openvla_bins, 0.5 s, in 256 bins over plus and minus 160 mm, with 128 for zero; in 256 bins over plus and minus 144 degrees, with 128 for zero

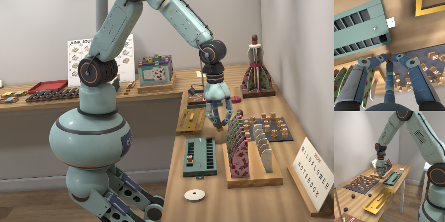R 185 38 1484, 12 94 32, 76 -29 57, 11, tips 0 -14 148, 11 7 148, -12 8 148. Base. Camera 604, -11 -94 -31

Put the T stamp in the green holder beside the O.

59 156 67 129 136 131 0 128 128 128 128 128 128 128 128 128 128 128 128
